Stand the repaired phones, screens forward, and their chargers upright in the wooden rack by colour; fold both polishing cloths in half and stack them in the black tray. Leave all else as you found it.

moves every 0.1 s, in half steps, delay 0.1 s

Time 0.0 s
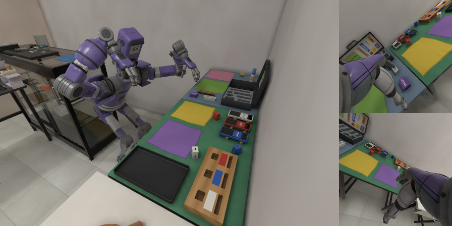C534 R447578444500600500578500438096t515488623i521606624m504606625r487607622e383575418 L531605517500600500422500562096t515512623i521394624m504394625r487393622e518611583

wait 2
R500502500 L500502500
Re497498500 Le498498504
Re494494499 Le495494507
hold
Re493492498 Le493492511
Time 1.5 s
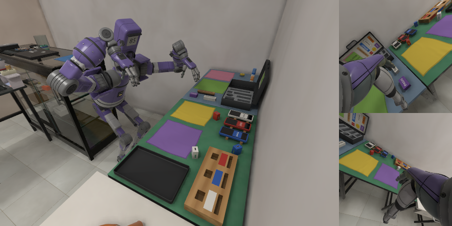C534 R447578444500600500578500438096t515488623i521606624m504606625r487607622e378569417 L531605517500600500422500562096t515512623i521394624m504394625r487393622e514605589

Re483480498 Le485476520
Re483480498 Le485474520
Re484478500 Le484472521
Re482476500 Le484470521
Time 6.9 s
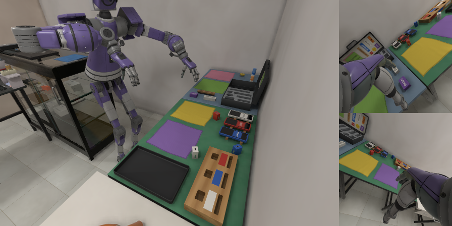C534 R447578444500600500578500438096t515488623i521606624m504606625r487605622e361525421 L531605517500600500422500562096t515512623i524395624m506394625r490460566e494554606

Ri502500500r502446453
Rr505472451
Rr502493474
Rr500498492
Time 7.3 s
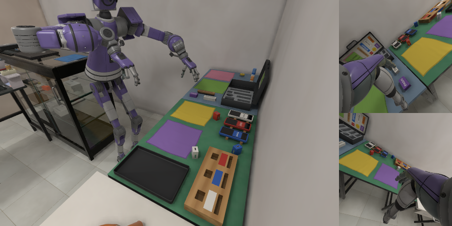C534 R447578444500600500578500438096t515488623i524605624m506606625r490541578e361525421 L531605517500600500422500562096t515512623i524395624m506394625r490460566e494554606

Rr500500495
R501500502
R501502504503500500500
R500506513510500500500
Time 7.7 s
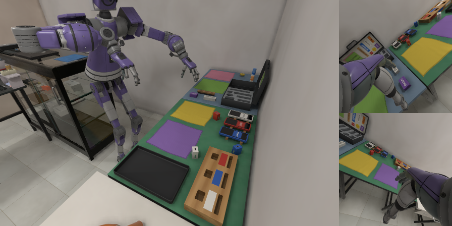C534 R447578444500600500578500438096t515488623i524605624m506606625r490540567e361525421 L531605517500600500422500562096t515512623i524395624m506394625r490460566e494554606

R501510523517500499500
R501512533524500498500
R503512541533502499500
R502512550540502498500e491522502
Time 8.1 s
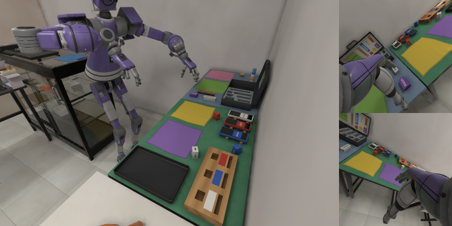C534 R447580449501599512578506438096t515488623i524605624m506606625r490541566e361526421 L531605517500600500422500562096t515512623i524395624m506394625r490460566e494554606

R505508559549504496500e487530503
R507502565556506495500e484530503
R508492569560508494500e485530504
R512480571567512493500e483532504
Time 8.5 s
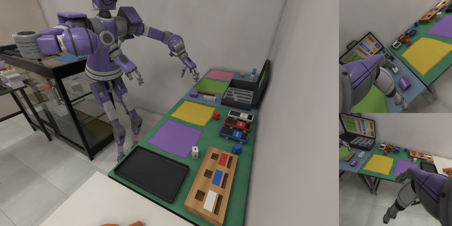C534 R448581462504590544577526441096t515488623i524605624m506606625r490541566e359531422 L531605517500600500422500562096t515512623i524395624m506394625r490460566e494553606

R515466565573516491500e480532507
R519450557580522490500e475534508
R523434540585528489500e472532510
R528424521590534490500e471534511
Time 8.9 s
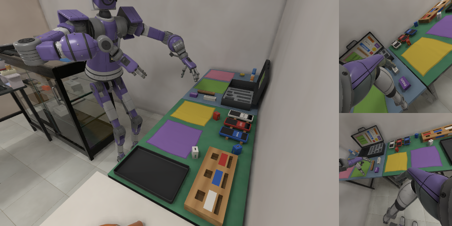C534 R451573478515556581573549453096t515488623i524605624m506606625r490541566e355538423 L531605517500600500422500562096t515512623i524395624m506394625r490460566e494553606

R532414497595538492500e469532513
R533412478596540493500e472532513
R536412459601544497500e476532515
R535426448605544501500e480532514
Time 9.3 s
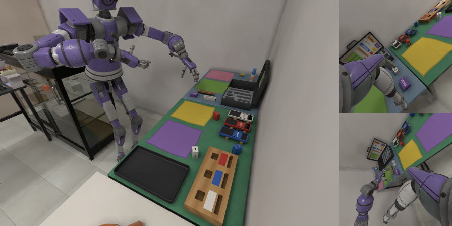C534 R459553479541494591567570475096t515488623i524605624m506606625r490541566e349544425 L531605517500600500422500562096t515512623i524395624m506394625r490460566e494553606

R531442438609544506500
R528464424610542513500
R525490411612542519500
R519520401613544523500
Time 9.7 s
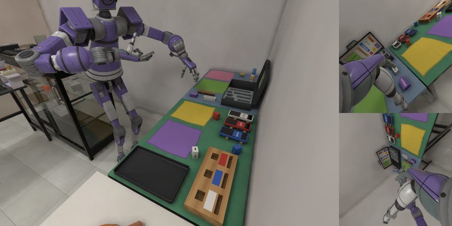C534 R467539464566441547561578514096t515488623i524605624m506606625r490541566e346551428 L531605517500600500422500562096t515512623i524395624m506394625r490460566e494553606

R511554400611546527500e487534519
R498586403612548534500e484536521
R485616416609546540500e482534523
R472636438604544544500e482532523
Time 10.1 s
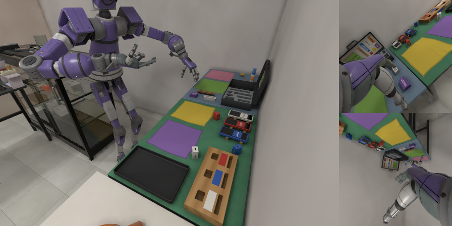C534 R469548440581448472558562553096t515488623i524605624m506606625r490541566e343558432 L531605517500600500422500562096t515512623i524395624m506394625r490460566e494553606

R458648462601544546500e484530524
R446654485599542550500e484528524
R433646504590538552500e485524523
R429630520579532554500e488520517
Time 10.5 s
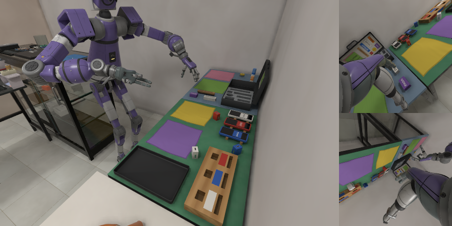C534 R461581429572512431562535571096t515488623i524605624m506606625r490541566e339564437 L531605517500600500422500562096t515512623i524395624m506394625r490460566e494553606

R426608533569526555500e493516514
R428582542560518554500e500514510
R424566553556510555500e502514509
R426546559551502552500e505514506
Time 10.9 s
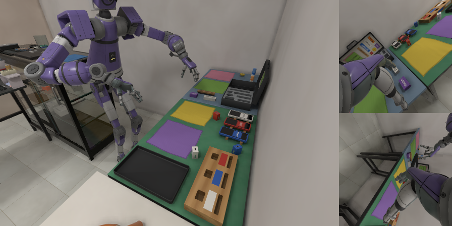C534 R444607436542570442565522573096t515488623i524605624m506606625r490541566e337568440 L531604517500600500422500562096t515512623i524395624m506394625r490460566e494553606

R431528560547498547500e505512506
R435514559543494542500e507510505
R438502560540490539500e505510506
R443494553535488533500e504508505
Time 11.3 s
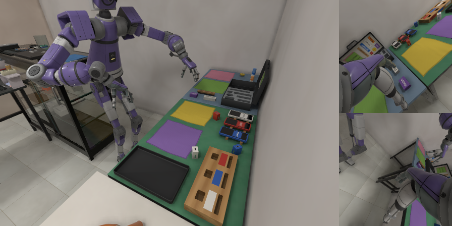C534 R428615450513595471558517580096t515488623i524605624m506606625r490541566e337570442 L531604517500600500422500562096t515512623i524395624m506394625r490460566e494553606

R447488546533488527500e504508505
R454486541530488524500e503508503
R462482532524488519500e504506502
R469484526518490516500e504504502
